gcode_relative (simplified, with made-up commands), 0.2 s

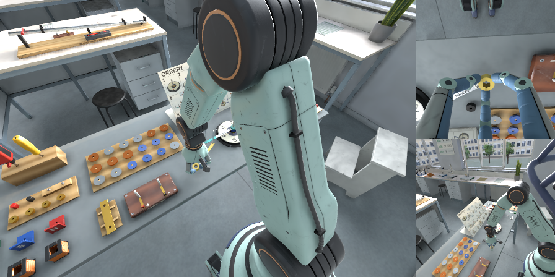R 367 7 904, 0 0 -100, 56 83 0, 24, tips 0 -18 145, 18 10 145, -18 10 146. Base. Camera 35 168 1540, 52 -35 -78, -55 -84 0

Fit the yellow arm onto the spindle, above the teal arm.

G91 G1 X1.2 Y-4.4 Z15.6 A0.0 B0.0 C-1.2 S8.6
